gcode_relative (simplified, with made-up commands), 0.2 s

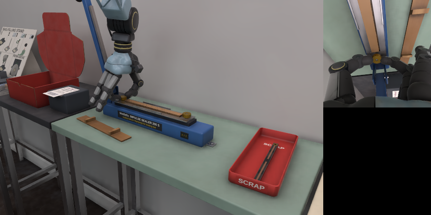R 612 -322 70, 4 10 -99, -90 43 0, 17, tips 0 -22 157, 30 108 170, 0 18 159, -30 105 172. Base. Camera -168 -847 382, 85 40 -35, 43 -90 0

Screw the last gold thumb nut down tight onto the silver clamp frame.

G91 G1 X-0.7 Y-0.1 Z0.5 A0.0 B0.0 C-8.7 S2.4
M100 (thumb) 0.0 -1.9 1.2
M100 (index) 0.0 -5.2 3.8
M100 (middle) 0.0 3.2 2.4
M100 (ring) 0.0 -0.9 1.3
